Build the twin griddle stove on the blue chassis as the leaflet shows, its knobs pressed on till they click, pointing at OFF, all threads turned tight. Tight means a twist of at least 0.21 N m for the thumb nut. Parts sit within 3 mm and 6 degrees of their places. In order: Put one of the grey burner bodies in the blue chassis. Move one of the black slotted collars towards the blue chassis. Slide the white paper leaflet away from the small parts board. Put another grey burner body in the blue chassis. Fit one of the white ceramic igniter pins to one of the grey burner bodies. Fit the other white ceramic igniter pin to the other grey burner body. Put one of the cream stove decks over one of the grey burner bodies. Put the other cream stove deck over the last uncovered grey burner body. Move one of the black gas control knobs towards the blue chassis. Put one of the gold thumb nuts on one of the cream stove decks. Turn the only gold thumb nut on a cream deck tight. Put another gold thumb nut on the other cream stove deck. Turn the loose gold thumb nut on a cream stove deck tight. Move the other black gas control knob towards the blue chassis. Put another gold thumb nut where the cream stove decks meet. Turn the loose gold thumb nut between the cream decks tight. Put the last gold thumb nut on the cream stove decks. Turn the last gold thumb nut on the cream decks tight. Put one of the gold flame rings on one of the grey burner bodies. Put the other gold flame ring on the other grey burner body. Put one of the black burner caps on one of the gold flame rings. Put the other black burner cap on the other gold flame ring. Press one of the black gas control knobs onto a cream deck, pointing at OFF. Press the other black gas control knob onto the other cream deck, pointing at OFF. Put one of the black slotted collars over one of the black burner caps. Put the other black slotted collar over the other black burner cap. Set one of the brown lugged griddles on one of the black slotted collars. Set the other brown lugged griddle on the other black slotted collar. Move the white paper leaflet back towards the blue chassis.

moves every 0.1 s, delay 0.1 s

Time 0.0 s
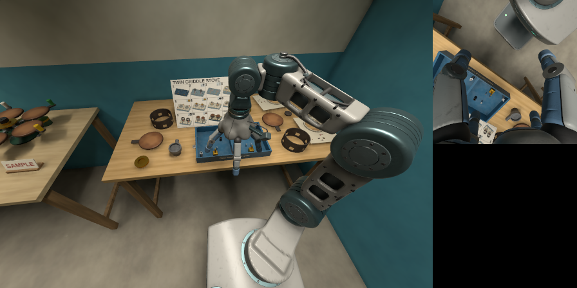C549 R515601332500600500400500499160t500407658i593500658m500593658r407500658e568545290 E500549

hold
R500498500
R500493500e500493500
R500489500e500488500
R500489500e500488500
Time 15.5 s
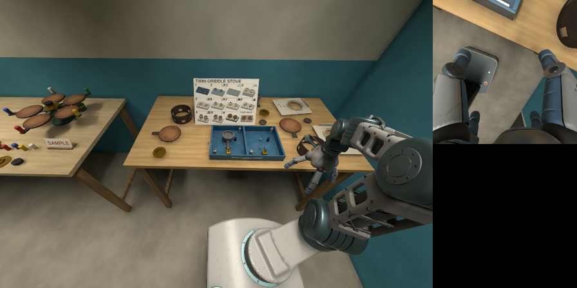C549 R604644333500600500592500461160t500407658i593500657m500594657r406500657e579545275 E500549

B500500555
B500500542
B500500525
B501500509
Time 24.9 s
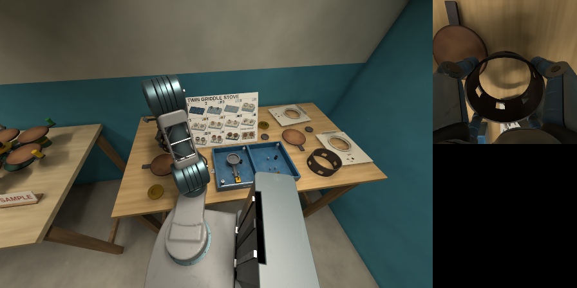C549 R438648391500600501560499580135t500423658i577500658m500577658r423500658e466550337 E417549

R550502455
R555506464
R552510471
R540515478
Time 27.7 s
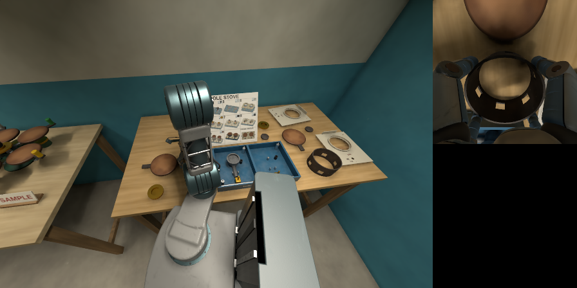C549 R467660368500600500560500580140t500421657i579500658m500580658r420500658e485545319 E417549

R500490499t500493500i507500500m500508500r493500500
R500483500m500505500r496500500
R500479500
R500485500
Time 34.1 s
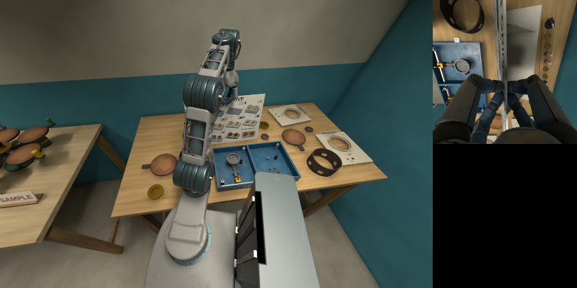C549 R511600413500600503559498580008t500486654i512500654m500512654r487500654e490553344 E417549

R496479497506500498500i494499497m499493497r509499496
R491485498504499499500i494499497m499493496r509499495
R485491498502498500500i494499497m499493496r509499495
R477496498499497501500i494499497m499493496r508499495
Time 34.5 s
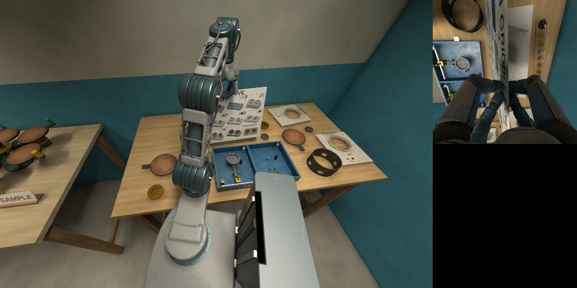C549 R509592412502600509559491580008t500486654i513500654m500513654r487500654e487551340 E417549

R470498498497496501500i494499497m499493496r508499495
R463499497495495501500i494499497m499493496r508499495
R458499496495494501500i494499497m499493496r509499495
R453499495495493501500i494499497m498493496r509499495
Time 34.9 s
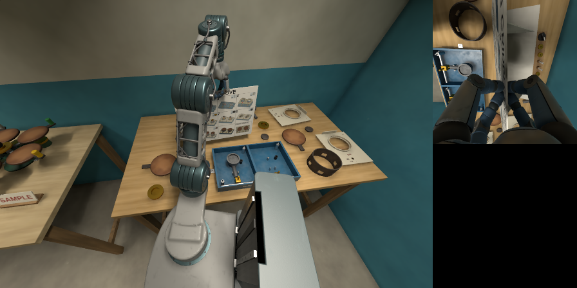C549 R498592411501600506555495584008t500486654i512500654m500512654r487500654e483551341 E417549

R448499494496493500500i494499497m498493496r509499495
R444499494498493500500t500503499i494498497m498493497r509498496
R442499493499492500500i494498497m498494497r509498495
R441499492500492501500i494498497m498494497r509498495
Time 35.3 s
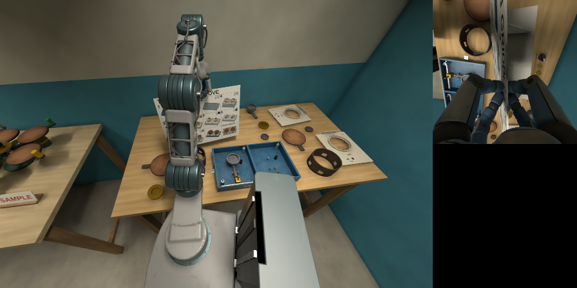C549 R474592408501600500545500589008t500486654i512500654m500513654r487500654e471550339 E417549

R440499493500492501500i494498497m498493497r509498495
R441499493500492500500i494498497m498493497r509498495
R442499493500492500500i494498497m498493497r509498495
R444499493501492501500i494498497m498494496r509498494
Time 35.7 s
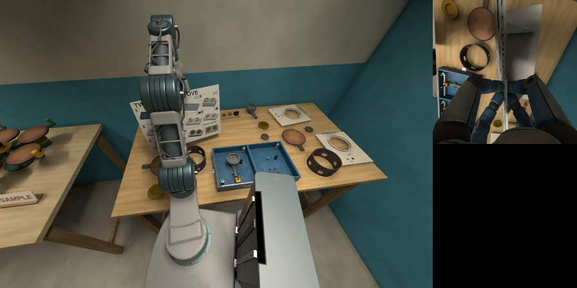C549 R449592405501600500534500594007t500486654i512500654m500512655r487500654e459550338 E417549

R447499493501493501500i494498497m498494496r509498495
R452499493502493501500i494498497m498494496r509498495
R457499494504494502500i494498497m498494496r509498495
R463499494504495502500i494498497m498494497r509498495e489499493
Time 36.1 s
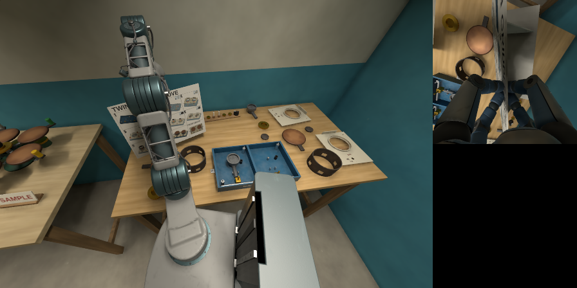C549 R427592402500600502524498597008t500486654i512500654m500513654r487500654e450551336 E417549

R469499494503495502500i495498497m498494497r509498495
R477502497502496501500i495498497m497494497r509498495
R483505498500498500500i495498497m497494497r510498495
R489511499497499499500t499503498i495498497m497494496r510498494
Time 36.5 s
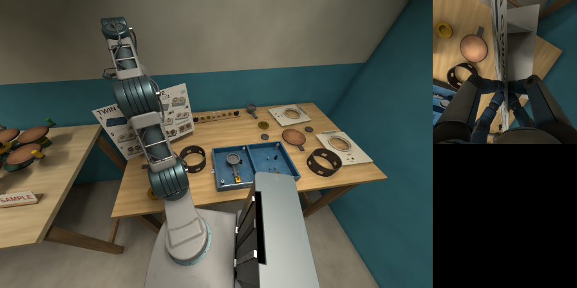C549 R415593401498600506518495598008t500486654i512500654m500513654r488500654e446551336 E417549

R495517501495499498500i495498497m497494496r510498494
R498523503i495497497m497494497r510498494
R496523505i495497497m497494497r509498494
R490518514501500501500i495497497m497494497r509498494
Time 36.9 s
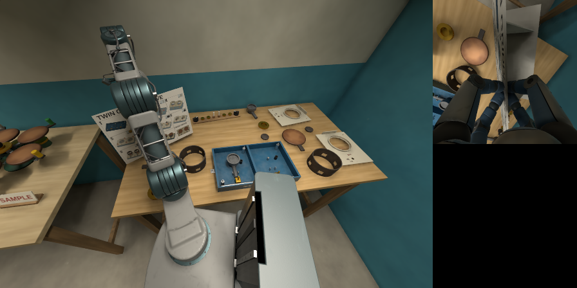C549 R413601401500600501517499599008t500486653i513500654m500513654r488500654e444553338 E417549

R483513524503500502500i495497497m497494497r509497494
R479513529507500503500i495497497m497494497r510497494
R479512528510500505500i494497497m497494497r510497495
R483512524510500505500i493497497m497493497r508497497e488505500
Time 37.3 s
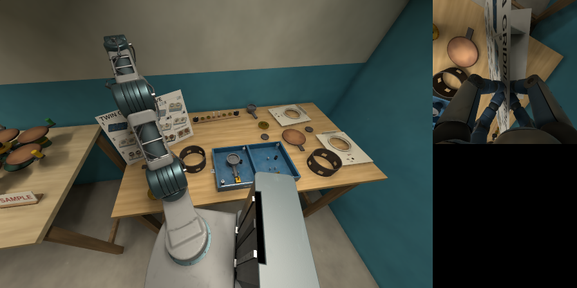C549 R406607411497600507517494598008t500487653i514500654m500514655r487500653e440558344 E417549

R486511520508500504500i492497496m497491495r508498496e489504499
R490509514505500503500t499502500i490498495m497488494r508498497e496502499
R494506509504500503500i488498493m497486492r508498497e501497498
Ri487498493m498485492r507498497e503495494
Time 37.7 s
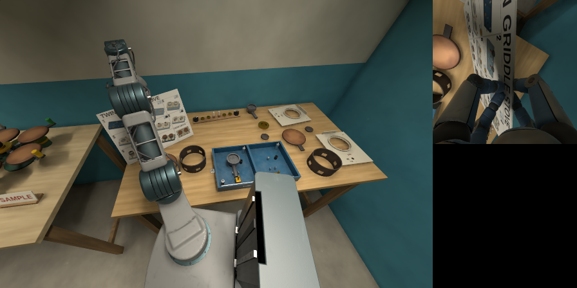C549 R401610418494599513517489598013t500486653i518500657m500519657r487500653e435560346 E417549

Rt500501500i486498492m498484491r507498497
Ri486498492m498484491r507498497
Ri486498492m498484491r507498497
Ri486499493m498485492r506499498
R498504504i493499497m499492496r503499499
R498503504t500499500i501500500m500501500r499500500
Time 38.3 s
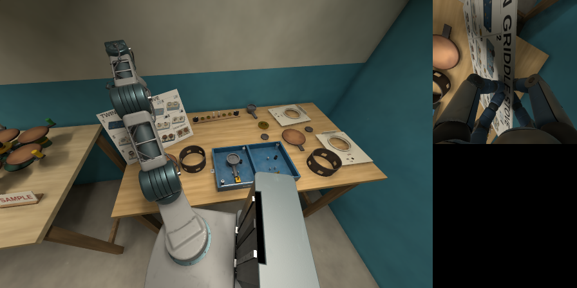C549 R400610418494599512517489598013t500486653i518500657m500519657r487500653e435561347 E417549

R498502503t500497500i502500500m500502500r497500500
R499501502504500502500t500495501i504500500m500504500r495500501
R500498500t500485502i513500499m500513499r485500502
R501495500t500471504i525500499m500525499r471500504
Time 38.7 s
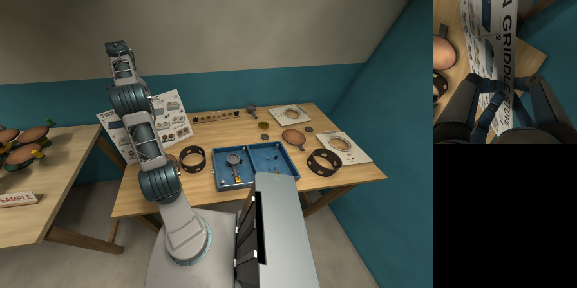C549 R400611419493599515517487598022t500482653i522500657m500523658r483500653e435560345 E417549

R501490500t500478503i521500500m500526498r476500503
R500484500t500488502i511500500m500521498r485500502
R500481499m500511499r495500501
R500481500m500497501
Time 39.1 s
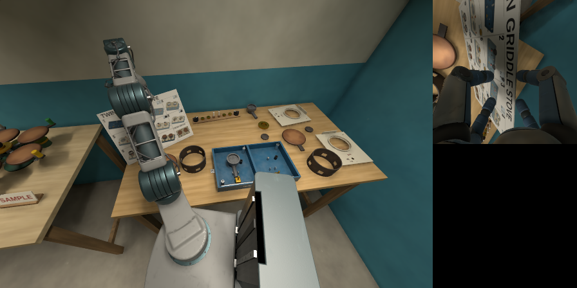C549 R400607419492598516517485597071t500458657i543500657m500548656r459500657e436560345 E417549

R500486500m500492501
Rm500492501
hold
R500500500
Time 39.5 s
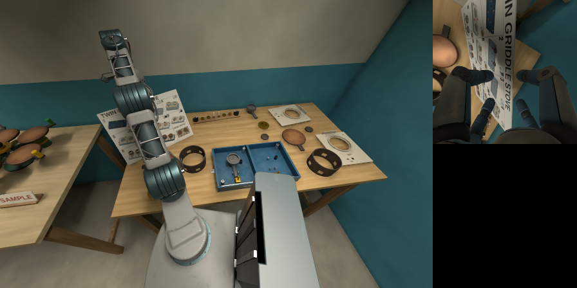C549 R400601419492598516517485597067t500458657i543500657m500544657r458500657e437561348 E417549

Rm500499500
R502498500t500492500i507500500m500507500r492500500
R507492501501501500500t500480500i519500500m500519500r480500500
R517488503502502501500t500472500i528500500m500528500r471500500
R535496507504504502500
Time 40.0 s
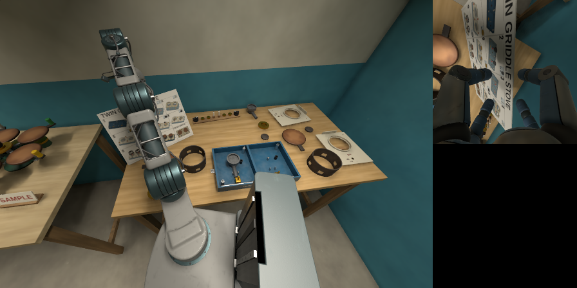C549 R402599419492598517518484597091t500444658i554500657m500554658r446500658e439560347 E417549

R551507509506505502500e528475473
R560516509509507503500i505500500e526475465
R558521508511509503500e524479464
R561523509513511504500e524483465
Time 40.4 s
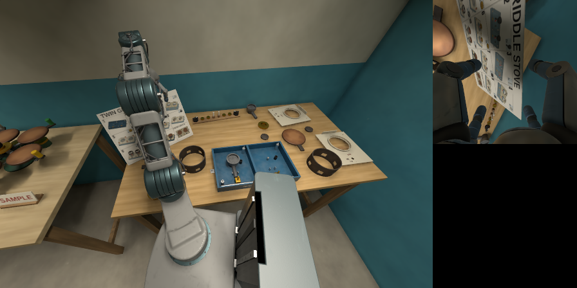C549 R423603423490596528527476593124t500429657i571500657m500572657r428500658e451551335 E417549

R564524510515513505500
R561525509517514506500
R560525509519515506500
R561526510520515508500
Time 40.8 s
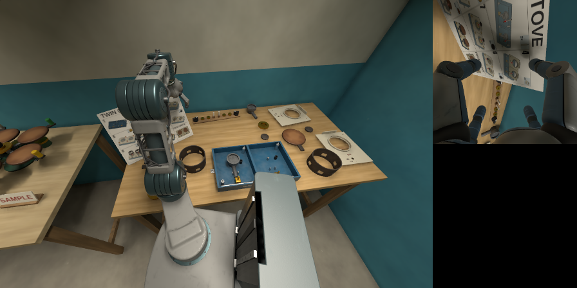C549 R448613428490586550546459579125t500428657i572500657m500572657r428500657e459546323 E417549

R561526509519514509500
R561526509519514509500
R561525510518513507500
R561525511516511505500
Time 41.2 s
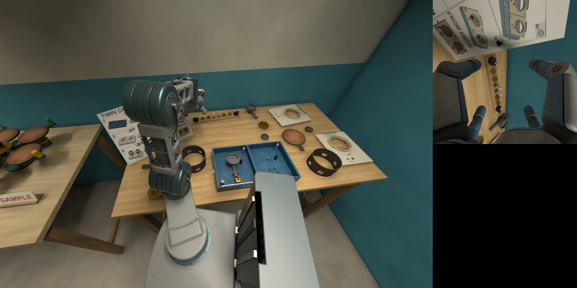C549 R470622432492570571564449558125t500428657i572500657m500572657r428500657e465546322 E417549

R561526511514509503500
R559525511511508501500
R554523510509508499500
R545519509506506498500
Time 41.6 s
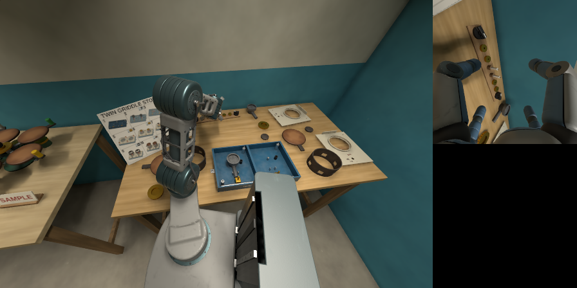C549 R496632437500554584573442537125t500428657i572500657m500572657r428500657e478549333 E417549

R535515507504504498500
R520508503
hold
hold
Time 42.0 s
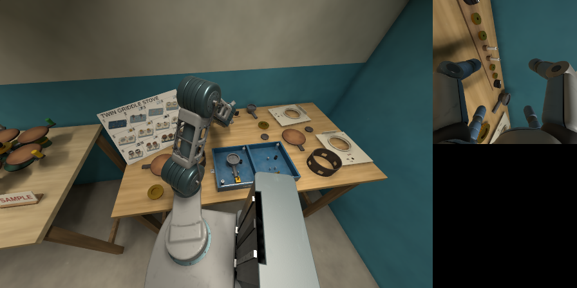C549 R511638440507549587574439528125t500428657i572500657m500572657r428500657e489553340 E417549

R499500500
hold
B496500500
B487500501
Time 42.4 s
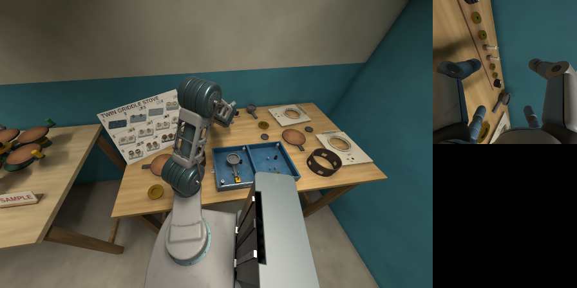C549 R511638440507549587574439528125t500428657i572500657m500572657r428500657e489553340 E417549

B474500502
B461500503
R502500500 B451500504
B444500505
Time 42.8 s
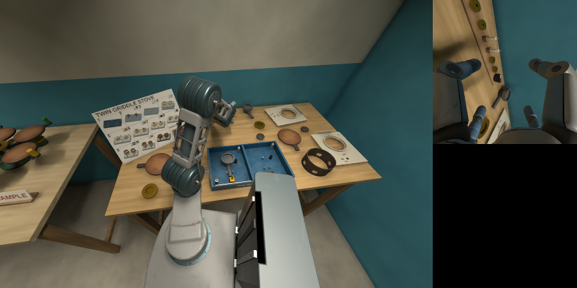C549 R511638440507549587574439528125t500428657i572500657m500572657r428500657e492553340 E418549

B439500506
B437499506
B439499506
B444500503
